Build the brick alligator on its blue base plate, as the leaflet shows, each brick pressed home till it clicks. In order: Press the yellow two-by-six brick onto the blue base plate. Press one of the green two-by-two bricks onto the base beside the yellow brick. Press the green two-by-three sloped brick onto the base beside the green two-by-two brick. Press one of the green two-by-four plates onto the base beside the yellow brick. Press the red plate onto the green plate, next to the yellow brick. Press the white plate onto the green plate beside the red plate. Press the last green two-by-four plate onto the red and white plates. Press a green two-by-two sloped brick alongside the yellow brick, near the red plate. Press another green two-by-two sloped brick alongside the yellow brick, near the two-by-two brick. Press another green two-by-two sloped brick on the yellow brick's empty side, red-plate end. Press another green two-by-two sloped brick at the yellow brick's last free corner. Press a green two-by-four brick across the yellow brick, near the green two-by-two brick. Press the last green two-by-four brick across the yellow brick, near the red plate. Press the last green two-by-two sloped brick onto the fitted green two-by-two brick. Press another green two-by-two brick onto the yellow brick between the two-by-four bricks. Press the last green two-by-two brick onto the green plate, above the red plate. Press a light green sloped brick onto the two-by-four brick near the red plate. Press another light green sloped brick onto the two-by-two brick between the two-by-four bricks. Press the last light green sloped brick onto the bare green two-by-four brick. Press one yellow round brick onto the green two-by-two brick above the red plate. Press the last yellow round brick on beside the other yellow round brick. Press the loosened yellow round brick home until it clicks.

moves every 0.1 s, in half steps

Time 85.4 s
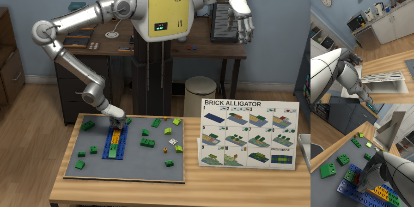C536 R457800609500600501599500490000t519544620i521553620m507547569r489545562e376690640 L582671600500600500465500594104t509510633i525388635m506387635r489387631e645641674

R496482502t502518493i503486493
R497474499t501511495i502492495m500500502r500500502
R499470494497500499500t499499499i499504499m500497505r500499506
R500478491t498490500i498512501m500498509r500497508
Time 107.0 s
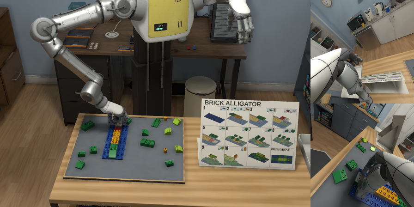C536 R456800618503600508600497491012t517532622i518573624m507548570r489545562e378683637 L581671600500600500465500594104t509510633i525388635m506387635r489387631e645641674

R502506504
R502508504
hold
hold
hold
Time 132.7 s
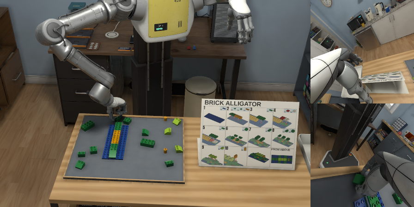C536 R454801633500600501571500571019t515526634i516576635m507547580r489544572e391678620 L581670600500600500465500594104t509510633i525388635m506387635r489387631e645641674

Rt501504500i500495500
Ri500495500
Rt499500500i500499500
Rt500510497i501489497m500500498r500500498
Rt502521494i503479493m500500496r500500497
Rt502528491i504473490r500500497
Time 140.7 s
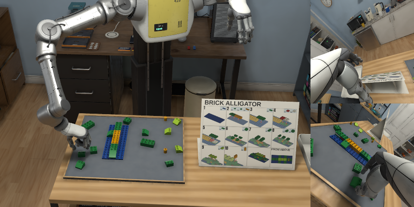C536 R418795569500600500600500505025t514522634i516579635m507547580r489543571e387682625 L581671600500600500465500594104t509510633i525388635m506387635r489387631e645641674

hold
R500502500497498499500
R501508497
R502516499e503528501
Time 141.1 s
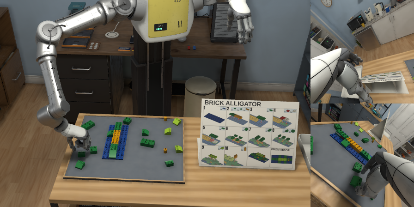C536 R418796568500600499600500506025t514522634i516579635m507547580r489543571e387684624 L581670600500600500465500594104t509510633i525388635m506387635r489387631e645641674

R503522501
R502520504
R501510502
R502506504
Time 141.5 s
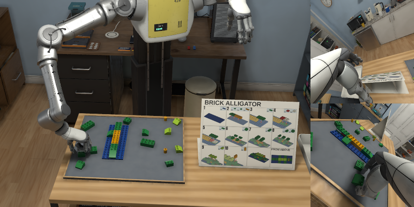C536 R418800568500600500600500506025t514522634i516579635m507547580r489543571e387688624 L581671600500600500465500594104t509510633i525388635m506387635r489387631e645641674

R502504504
R501502502t501504501i500497501
hold
Ri500496500
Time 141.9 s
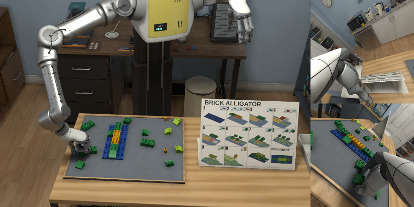C536 R418801568500600499600500506020t514525634i516576636m507547580r489543571e388689624 L581671600500600500465500594104t509510633i525388635m506387635r489387631e645641674

Rt501505500i500494500
Rt501505500i500493500
Rt501505500
Rt500505498i500494498
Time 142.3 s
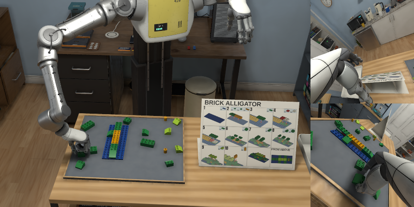C536 R418801568500600499600500506016t515528635i516573636m507547580r489543571e388689624 L581671600500600500465500594104t509510633i525388635m506387635r489387631e645641674

R502498504t501516495i502484494m500500498r500501497
Rt502526491i504474490m500500496r500500497
R502494504500498500500t503529490i505473490r500500497
R504482505500494500500t503528490m500500497r500500497
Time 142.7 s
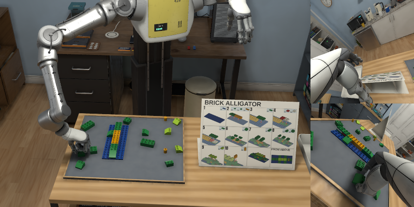C536 R418800568500600500600500507013t515529634i518571635m507547576r489544568e388689624 L581671600500600500465500594104t509510633i525388635m506387635r489387631e645641674

R510470506500488500500t502528490m500500497r500500497
R522462514500470500500t502527491m500500497r500500497
R535460523500452500500t502527491m500500497r500501497
R548474531500434500500t502527491m500500497r500501497e522494476
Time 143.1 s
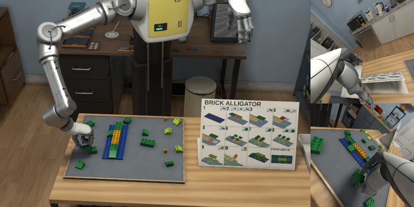C536 R423794571501600499596500528013t515530634i519571635m507547573r489544564e387685624 L581670600500600500465500594104t509510633i525388635m506387635r489387631e645641674

R556490535501422502500t503527491m500500497r500501497e533506467
R560498534501418502500t503527491m500500497r500501497e539514462
R561500535501418502500t503527491m500501497e540516463
R559498536500416500500t503527491r500501499e542516463
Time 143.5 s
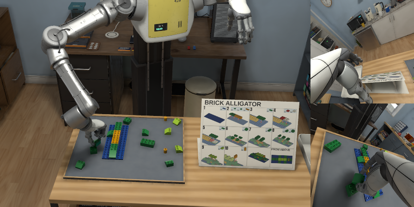C536 R436793579500600499558501582014t515530634i519571635m507548568r489545561e394686617 L581671600500600500465500594104t509510633i525388635m506387635r489387631e645641674

R557496537500418500500t503527491r500501499e546514461
R553496533501428502500t503527491
R544494528501440502500t504527491
R529494519501462502500t504527491
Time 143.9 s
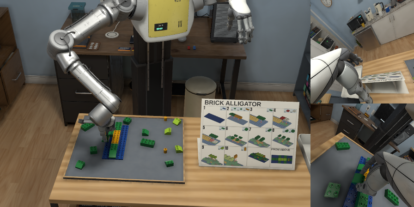C536 R446792585501600499511501599014t515530634i519571635m507548568r489546560e401688611 L582671600500600500465500594104t509510633i525388635m506387635r489387631e645641674

R514494511500482500500t504527491
R507496506500494500500t504527491
hold
hold
R501498502500500500500
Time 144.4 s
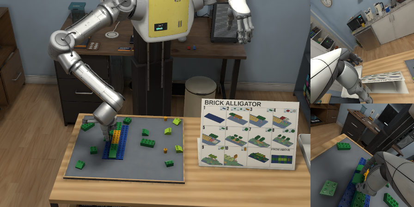C536 R447792585500600499506501600014t515530634i519571635m507548568r489546560e403688610 L581671600500600500465500594104t509510633i525388635m506387635r489387631e645641674

hold
R501500502502508499500
R502504504504516498500
R502510504502512499500
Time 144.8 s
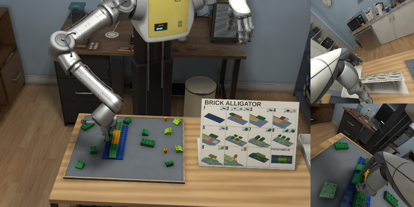C536 R447793586501600501513499599014t515530634i519571635m507548568r489546560e402689610 L581671600500600500465500594104t509510633i525388635m506387635r489387631e645641674

R501516502
R503520501
R504518503
R504512503
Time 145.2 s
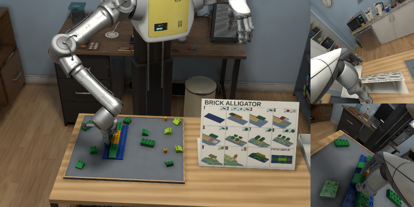C536 R448797585501600501514499599014t515530634i519571635m507548568r489546560e404692610 L581671600500600500465500594104t509510633i525388635m506387635r489387631e645641674

R504508503
R503506501
R501506502
hold
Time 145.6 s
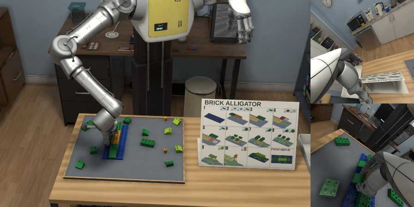C536 R448799585501600501514499599014t515530634i519571635m507548568r489546560e404694610 L581670600500600500465500594104t509510633i525388635m506387635r489387631e645641674

hold
R500502504500502500500t506527491
R500504504
R500510504t507528491
R500516504t507528491
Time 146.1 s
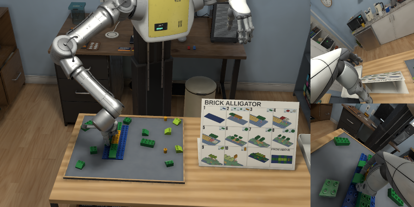C536 R448799585501600501514499599014t515530634i519571635m507548568r489546560e404694610 L582671600500600500465500594104t509510633i525388635m506387635r489387631e645641674

R499518503t507527491
R500520504t507527491
R500522504t503527491
Rt503527491i502473490
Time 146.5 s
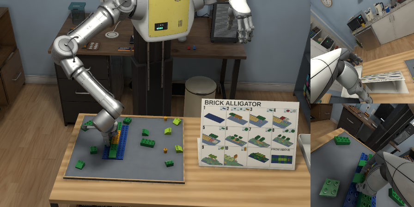C536 R448800585501600500514500599014t515530634i519571635m507548568r489546560e405695610 L582670601500600500465500594104t509510633i525388635m506387635r489387631e645641674

Rt503527491
Rt502527491
R502518504t503527491
R502508504t503527491e508504494
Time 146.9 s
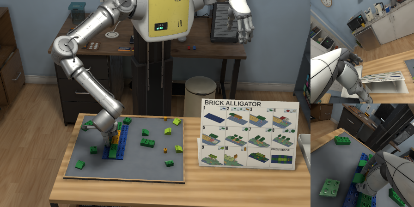C536 R448800586501600500514499599014t515529634i518571635m507548568r489546560e405695610 L582671601500600500465500594104t509510633i525388635m506387635r489387631e645641674

R500498504t502521494i502480493e503494496
R502498504t500507498i500493498
R502498504t500500499i500501500
Rt500499500
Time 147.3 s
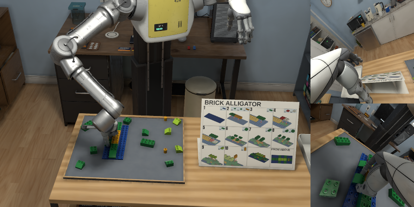C536 R448800586501600501514499599017t515527633i518572635m507548568r489546560e405694609 L581671600500600500465500594104t509510633i525388635m506387635r489387631e645641674

hold
R501498502t500501500i500501500
R501496502t500499500i500503500
R501484502
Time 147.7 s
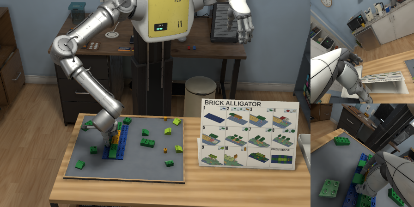C536 R448799586501600501515499599019t515526634i518574635m507548568r489546560e405694609 L581670600500600500465500594104t509510633i525388635m506387635r489387631e645641674

R501470502t500498500
R507466506t500496500i500503500m500499504r500499503
R517472512500498500500i499503500m500499506r500499506
R539482522500496500500i499503500m500500506r500499507
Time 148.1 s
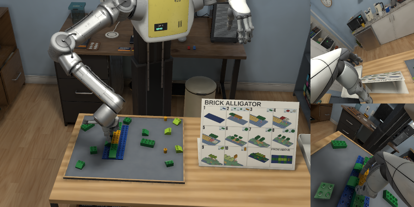C536 R450794586501600501514499599023t514523634i518577635m507547571r489545563e403690610 L581670600500600500465500594104t509510633i525388635m506387635r489387631e645641674

R563492530500494500500m499500507r500499506
R588498541500492500500m499500506r500499505e537512476
R603498549500490500500m500499505r500499504e548516471
R604498553498488501500m500500502e554522470
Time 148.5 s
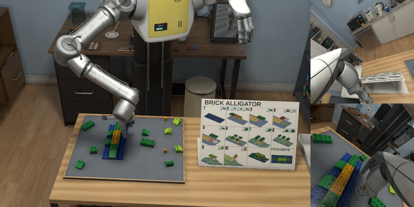C536 R470793596501600500507500600024t514522634i517579635m507547579r489544571e409692606 L582671600500600500465500594104t509510633i525388635m506387635r489387631e645641674

R603498551500488500500m500500501e559524470
R590498546500490500500
R575498538500494500500i499500500
R549502525500496500500
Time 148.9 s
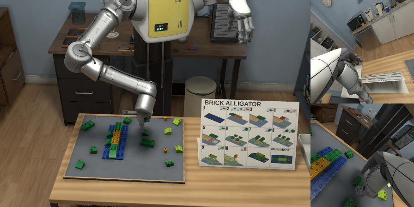C536 R488793604500600500500500600025t514522634i516579635m507547580r489544571e421697601 L582671600500600500465500594104t509510633i525388635m506387635r489387631e645641674

R525506515
R507506506
hold
hold
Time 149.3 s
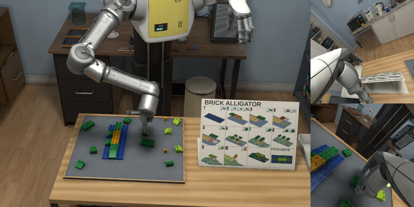C536 R490794605500600500500500600025t514522634i516579635m507547580r489544571e423698600 L581670600500600500465500594104t509510633i525388635m506387635r489387631e645641674

hold
R500502504499506498500
R501508506499512498500
R500518504
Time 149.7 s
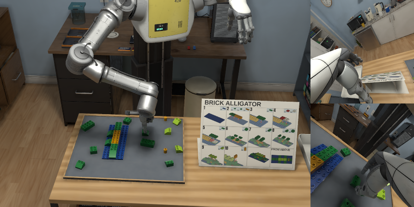C536 R490796606501600500505500600025t514522634i516579635m507547580r489544571e422699601 L582671600500600500465500594104t509510633i525388635m506387635r489387631e645641674

R499524503500504500500
R501520502
R501514502
R499510503
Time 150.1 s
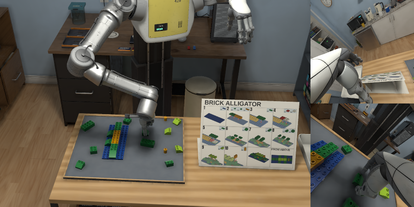C536 R490800606501600500506500600025t514522634i516579635m507547580r489544571e423702601 L582671600500600500465500594104t509510633i525388635m506387635r489387631e645641674

R499506503
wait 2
Rt500501500i500499500
Rt500504500i500496500
hold
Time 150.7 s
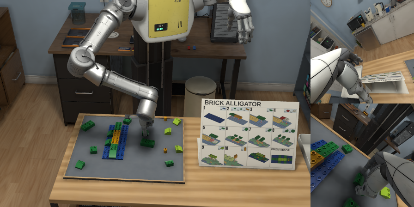C536 R490801606501600500506500600024t514523634i516579635m507547580r489544571e423703601 L582671600500600500465500594104t509510633i525388635m506387635r489387631e645641674

Rt500503500i500496500
Rt500503500i500496500
Ri500496500
Rt501503500i500496500
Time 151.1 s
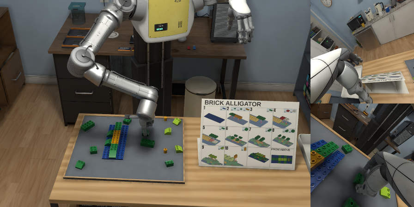C536 R490801606501600500506500600018t515527634i516574635m507547580r489544571e423703601 L582671600500600500465500594104t509510633i525388635m506387635r489387631e645641674

Ri500495500
Rt500504500i500495499
Rt501514497i502485496m500500498r500500498
Rt502524492i504476491m500500496r500500497
Rt502527491i504474490r500500497
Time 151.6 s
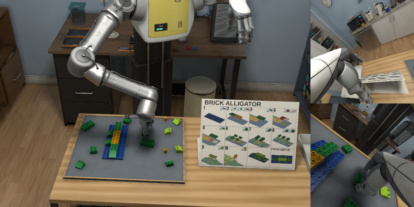C536 R490801606501600500506500600015t515528634i517571635m507547579r489544570e423703601 L582671600500600500465500594104t509510633i525388635m506387635r489387631e645641674

R499496503t502528491i504473490m500500497r500500497
R495484503t502528491m500500497r500500497
R487472500t503528490m500500497r500500497
R467476496t503528490m500500497r500501497
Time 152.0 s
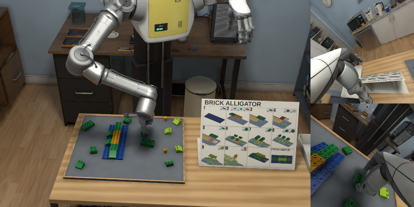C536 R489799605501600500506500600014t515529634i516571635m507547574r489544566e421700601 L582671600500600500465500594104t509510633i525388635m506387635r489387631e645641674

R447484492t503528490m500500497r500501497e469478510
R428490488t502527491m500500497r500501497e460472514
R418490486t502527491m500500497r500501497
R423484487t502527491m500501497
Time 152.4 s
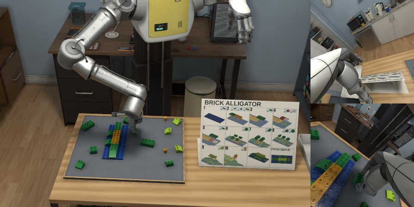C536 R476796603501600500506500600013t515530634i516571635m507547570r489545562e411694605 L582671600500600500465500594104t509510633i525388635m506387635r489387631e645641674

R436480490t502527491r500501498
R459484493t502527491
R481488498t502527491
Rt502527491
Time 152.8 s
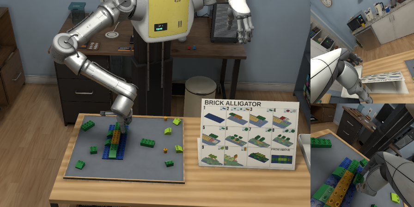C536 R464792600501600500506500600014t515530634i516571635m507548568r489546560e405690608 L581670600500600500465500594104t509510633i525388635m506387635r489387631e645641674

R501496502t502527491
R501498502t502527491
Rt502527491
Rt502527491
R502500504t502527491
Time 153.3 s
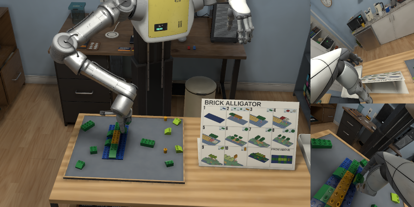C536 R464792600501600500506500600014t515530634i516571635m507548568r489546560e405690608 L581671600500600500465500594104t509510633i525388635m506387635r489387631e645641674

R502504504t502527491
R501512502t502527491
R501518502t502527491
R499518503t502527491
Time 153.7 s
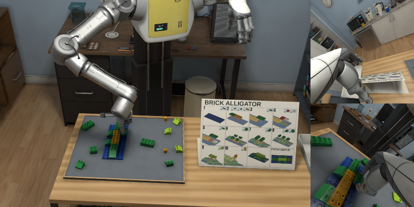C536 R464795600501600500506500600014t515530634i516571635m507548568r489546560e406692608 L581671600500600500465500594104t509510633i525388635m506387635r489387631e645641674

R497516504t501527491
R497512504t501527491
R499508503t501527491
R501506502t501527491
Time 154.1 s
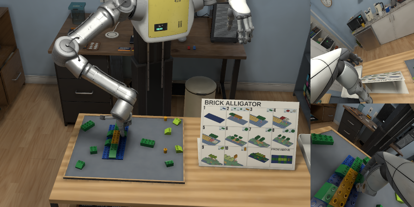C536 R464798600501600500506500600014t515530634i516571635m507548568r489546560e406694608 L581671600500600500465500594104t509510633i525388635m506387635r489387631e645641674

R501506502t501527491
Rt501527491
Rt501527491
Rt501527491
Rt501527491
Rt501527491
R499498503500502500500t501527491
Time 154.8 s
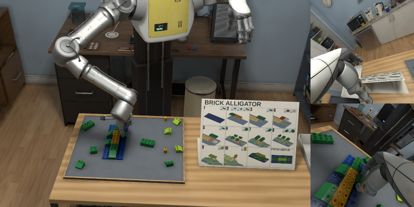C536 R464799600501600500506500600014t515530634i516571635m507548568r489546560e407695608 L581671600500600500465500594104t509510633i525388635m506387635r489387631e645641674

R502496504500504500500t501527491
R502498504t501527491
R501498502500502500500t501527491
R499502503t501527491
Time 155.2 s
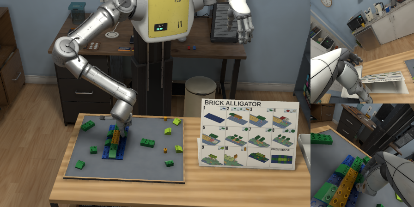C536 R464798600501600500508500600014t515530634i516571635m507548568r489546560e406695608 L581671600500600500465500594104t509510633i525388635m506387635r489387631e645641674

R499506503t501527491
R500510504t501527491
R500516504t501527491e511510495
R501520502t501527491i505473490e514512493
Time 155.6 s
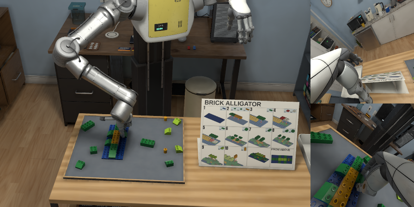C536 R464800601501600500508500600014t515529634i516571635m507548568r489546560e407695608 L582670600500600500465500594104t509510633i525388635m506387635r489387631e645641674

R499522503t501527491
Rt502527491
R499520503t502527491
Rt502527491
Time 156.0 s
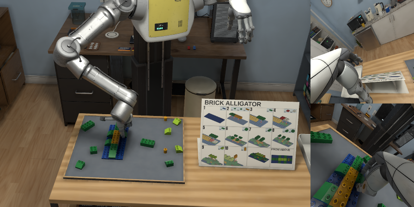C536 R464800601501600500509500600014t515529634i518570635m507548568r489546560e407695608 L582671601500600500465500594104t509510633i525388635m506387635r489387631e645641674

Rt503527491
R499518503t503527491
R497508504t503527491
R497498504t502521494i502479493
R499498503t500507498i500493498
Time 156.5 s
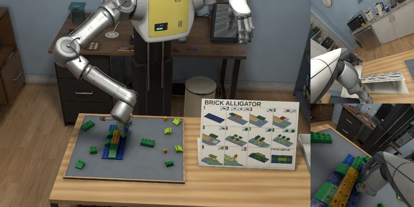C536 R464800601501600500509500600014t515529634i518570635m507548568r489546560e407695608 L582671600500600500465500594104t509510633i525388635m506387635r489387631e645641674

Rt500500499i501500500
Rt500499500i501500500
Ri501500500
Rt500500501i500501500
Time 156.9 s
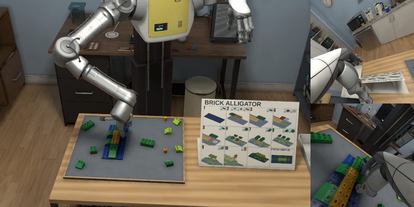C536 R464800601501600500508500600018t515526634i518573635m507548568r489546560e407695608 L581670600500600500465500594104t509510633i525388635m506387635r489387631e645641674

Rt500499500i500503500
Rt500498500
Ri500501500
Rm500499503r500499503
R501496502i499501500m500499506r500498506
R501484502m500500506r500498508
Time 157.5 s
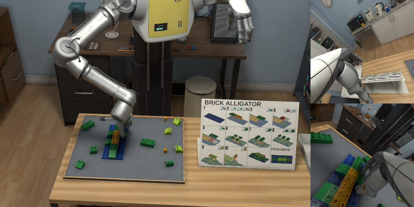C536 R464799601501600500508500600020t514525634i517575635m507547572r489545564e407695608 L581670600500600500465500594104t509510633i525388635m506387635r489387631e645641674

R501470502t500498500i499503500m500500507r500498507
R505468497500504500500i499503500m500500506r500499505
R517474490500510500500i499503500m500500505r500500503
R540484468500524500500t500499500
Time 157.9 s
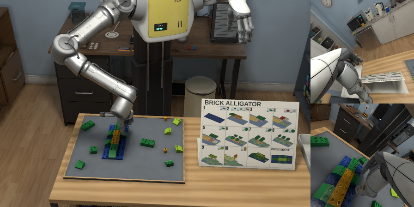C536 R465794599501600500512500599023t514523634i516579635m507547579r489543570e406692608 L581670600500600500465500594104t509510633i525388635m506387635r489387631e645641674

R565494445500542500500r500500501e538516478
R589498425500556500500e553520471
R603498414500564500500e562522468
R608496410500568500500
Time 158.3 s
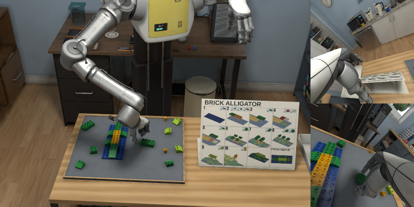C536 R486793581500600501554499584024t514523634i516579635m507547580r489543571e416695603 L581671600500600500465500594104t509510633i525388635m506387635r489387631e645641674

R608496410497570499500
R608498410497570499500e570520474
R604498411497568499500
R594496418497560499500
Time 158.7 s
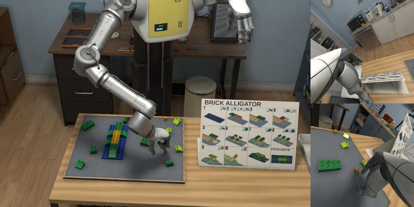C536 R508793562500600501588499547024t514523634i516579635m507547580r489543571e430699597 L581671600500600500465500594104t509510633i525388635m506387635r489387631e645641674

R578498435497550499500
R549502459496532500500
R525506482496516500500
R508504494
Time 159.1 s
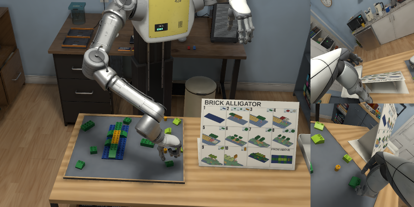C536 R518794553500600500596500528024t514523634i516579635m507547580r489543571e439701595 L582671600500600500465500594104t509510633i525388635m506387635r489387631e645641674

R501502502497502499500
hold
R499498503
R501498502500500500500
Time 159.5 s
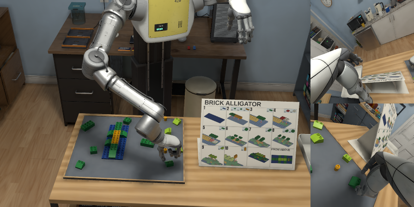C536 R518794553500600500596500528024t514523634i516579635m507547580r489543571e438701596 L582671600500600500465500594104t509510633i525388635m506387635r489387631e645641674

R499502503
R495508504500498500500
R495516504e515512499
R500522504
